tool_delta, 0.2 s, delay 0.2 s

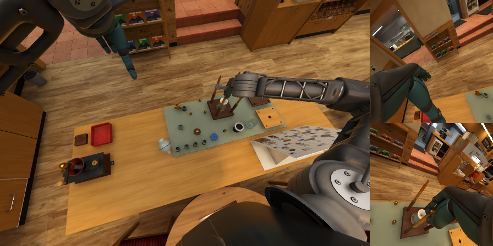R 215 526 376, -1 100 0, 31 0 95, 2, tips 14 38 124, 25 56 125, 5 53 125, -10 43 55. L -158 234 280, 0 100 0, 52 0 -86, 96, tips 15 12 123, 21 -106 124, 4 -106 125, -13 -107 122. Head -31 67. Camera 797, 0 92 39, 100 0 0

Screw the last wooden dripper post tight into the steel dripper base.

R501501499499499595498t504513495i496490496m500496498r500500500 L500500500
